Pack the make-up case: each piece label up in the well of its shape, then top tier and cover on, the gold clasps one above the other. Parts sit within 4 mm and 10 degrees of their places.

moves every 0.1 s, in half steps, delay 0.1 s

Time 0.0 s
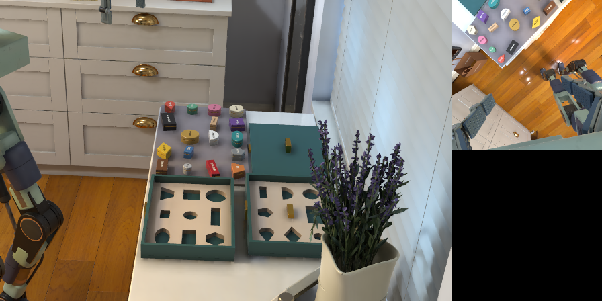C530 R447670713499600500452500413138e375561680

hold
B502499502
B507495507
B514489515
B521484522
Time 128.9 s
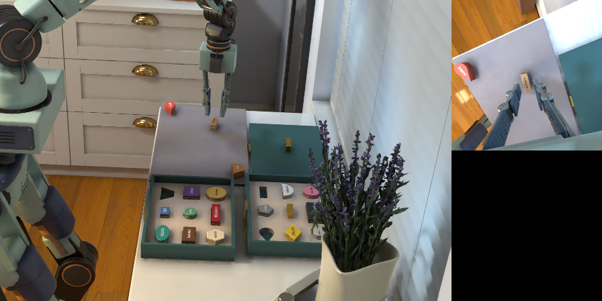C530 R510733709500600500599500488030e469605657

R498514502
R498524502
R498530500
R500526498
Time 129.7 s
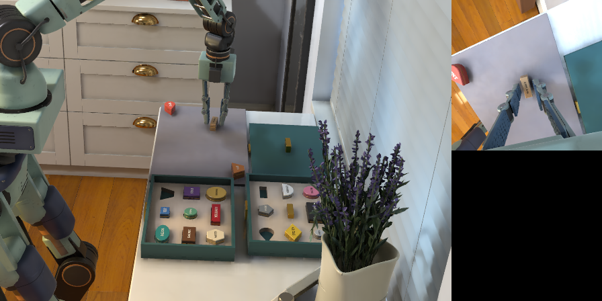C530 R510739709500600500599500488030e470609659

hold
hold
hold
hold
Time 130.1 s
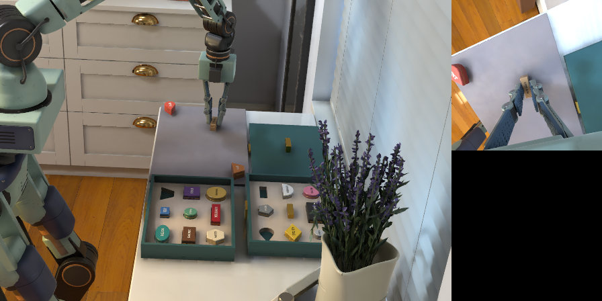C530 R510739709500600500599500488016e470609659

hold
R500498500500500500495
R500484500
R500464500
R502450490
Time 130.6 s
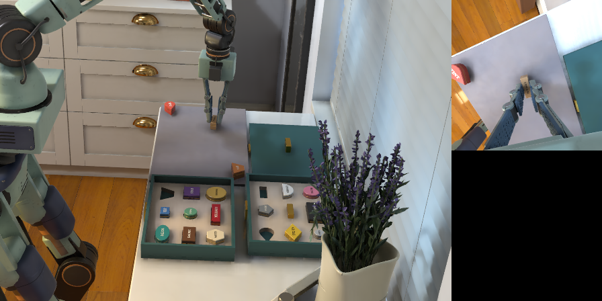C530 R510736709500600500599500488015e469606658

R508446475500498500500
R518458449
R529474425500498500500
R535490405500496502500
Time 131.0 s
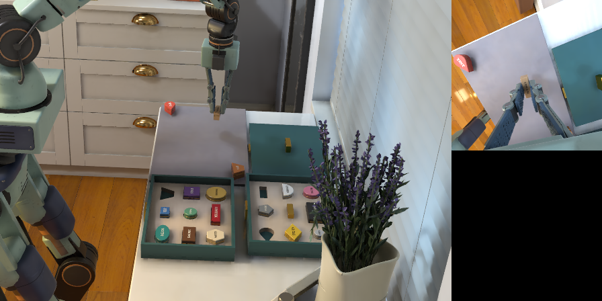C530 R512727701500600500599500489015e468600653

R537498400500496502500
R537500398498496500500
R537500400498496500500
R537500400498496500500
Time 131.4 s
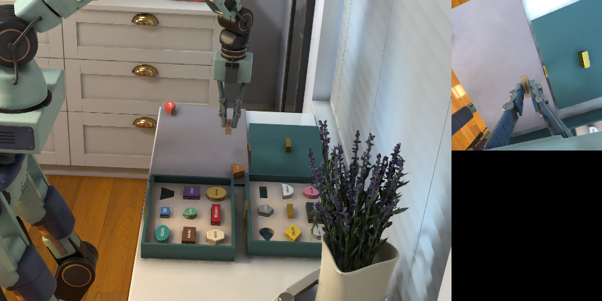C530 R521726677500600500600500492015e472596636

R538500396498494500500
R537500398500494500500
R537500400500496500500
R536502402498496500500
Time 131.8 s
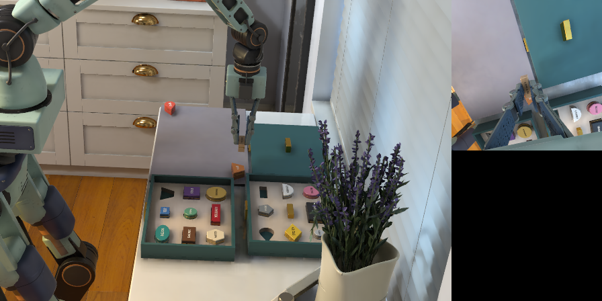C530 R529726655500600501600500496015e474596623

R537500400498496500500
R537500400500496500500
R537502400
R530514419498498500500
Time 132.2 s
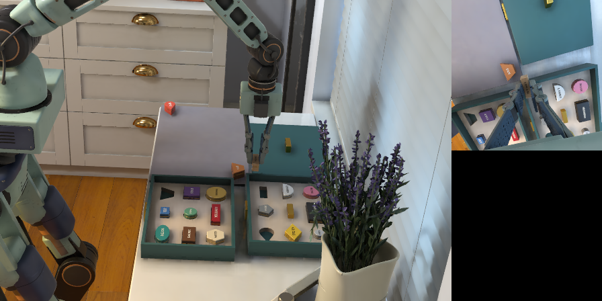C530 R536726636500600501600500499015e475597613

R525528436498498500500
R515532460
R506528483
R500516498
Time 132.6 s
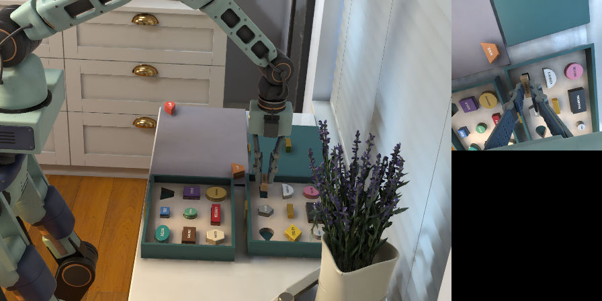C530 R540733624499600500600501500015e478603605

R500506502
hold
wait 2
R502502500
R502506500
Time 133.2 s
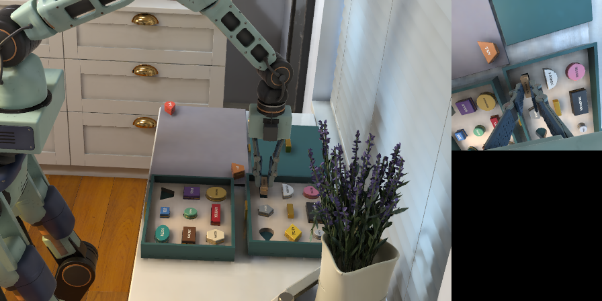C530 R540734624500600500600500500015e479604606

R500510500
R500510500
R500510500
R500510500
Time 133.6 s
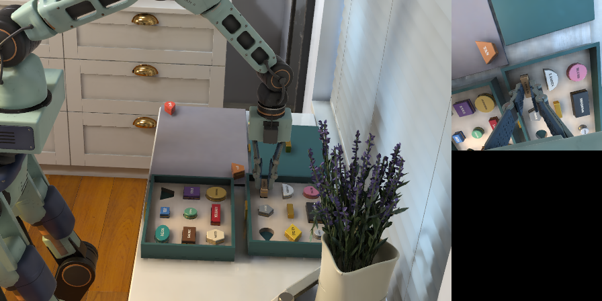C530 R540736624500600500600500500015e479605606

R500508500
R500508500
R500508500
R500510500
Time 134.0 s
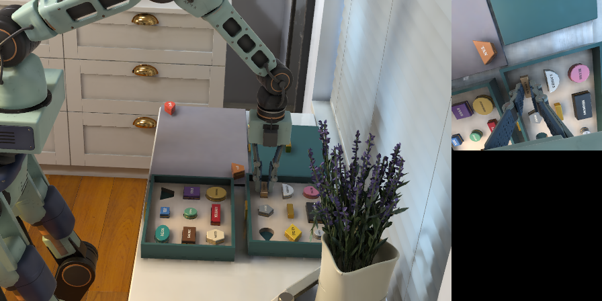C530 R540738624500600500600500500015e480606606

hold
R500500500
hold
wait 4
R500500500500500500510
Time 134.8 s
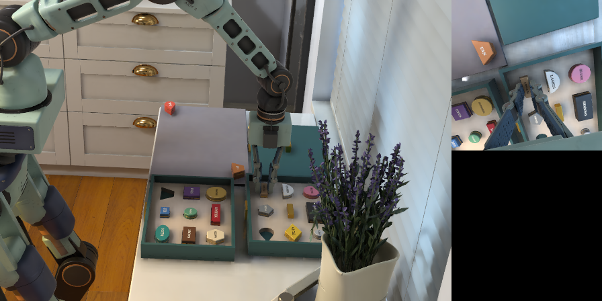C530 R540738624500600500600500500015e480607606

R500500500500500500506
hold
hold
hold
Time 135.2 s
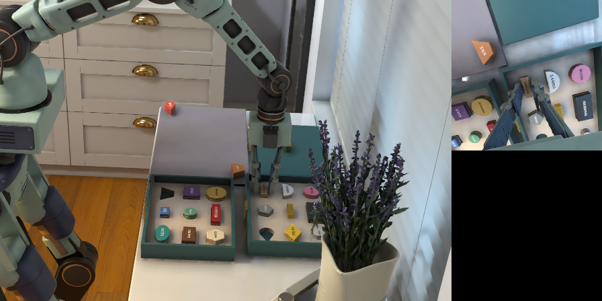C530 R540738624500600500600500500022e480607606

R500488500
R500470502500500500523
R491462512500498500500
R481466529500496500500
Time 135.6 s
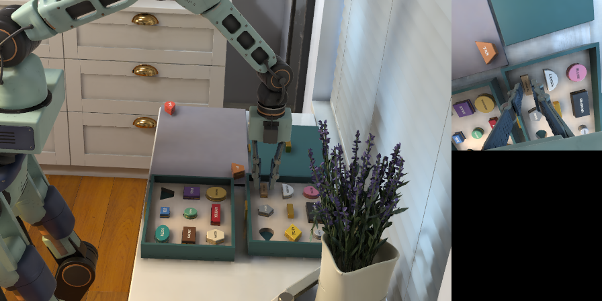C530 R539733625500600500600500500029e478603606

R468478552500494500500
R452488577500490500500
R447498582500490500500
R454502578500492500500
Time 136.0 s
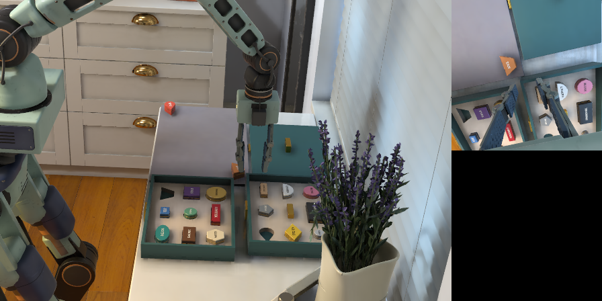C530 R530730639500600500600500507045e475597614

R465510556502494502500
R480514533
R491514514
R497506505500500500500
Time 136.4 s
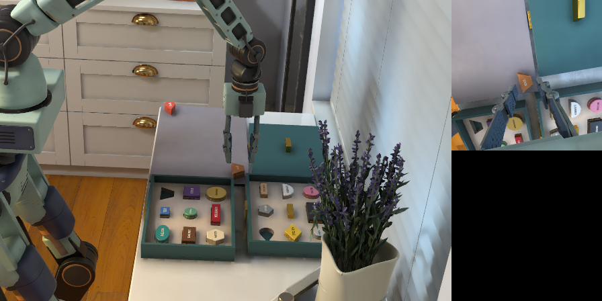C530 R525732648500600500600500509045e475597619

hold
hold
R500502498
R500510500
R500520500
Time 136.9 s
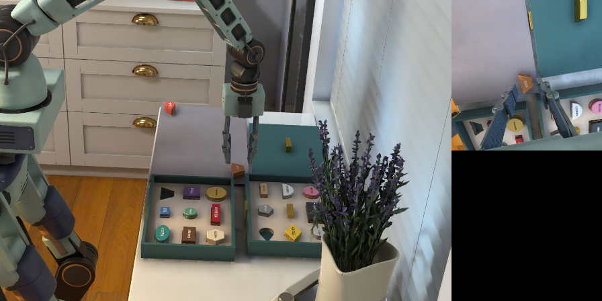C530 R525733648500600500600500509045e475597619

R500528500
R500530498
R500520500
R500510500
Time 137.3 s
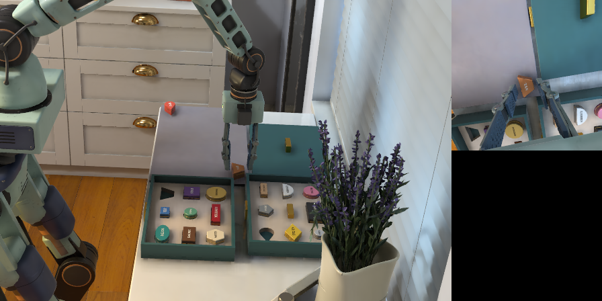C530 R525738648500600500600500509045e477600620

hold
hold
R500500500500500500480
hold
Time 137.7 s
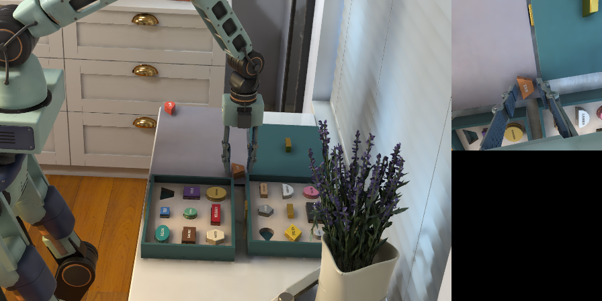C530 R525739648500600500600500509045e478601620

hold
hold
hold
hold
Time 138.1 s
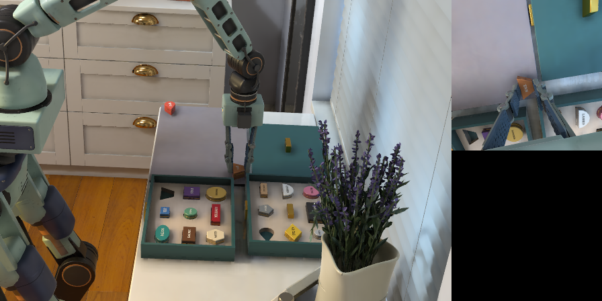C530 R525739648500600500600500509029e478601620

R500496500
R500480500
R498462500
R491450494
R481448485500502500500
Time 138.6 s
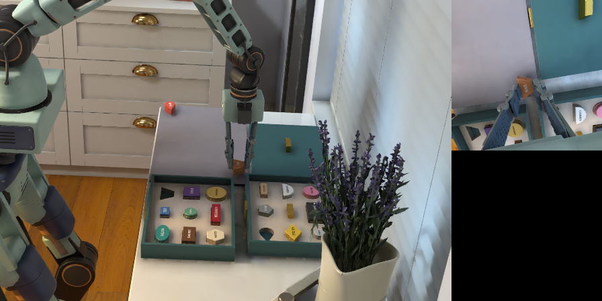C530 R525735648500600500600500509029e476598619

R458460470
R434474455500504500500
R420488445500504502500
R417498442500506502500
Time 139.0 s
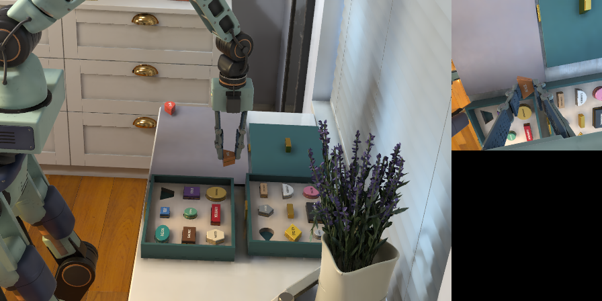C530 R514726640501600500600499507029e465585614

R417502442500506502500
R415502440500504502500
R413502440500504502500
R418508445500504502500
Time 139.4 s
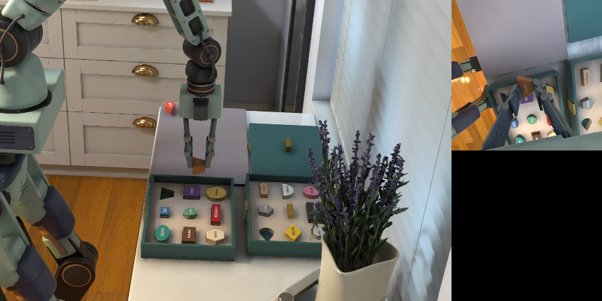C530 R498726629501600500600499504029e459579610

R438520457500504502500
R454532467
R477534483
R491528494
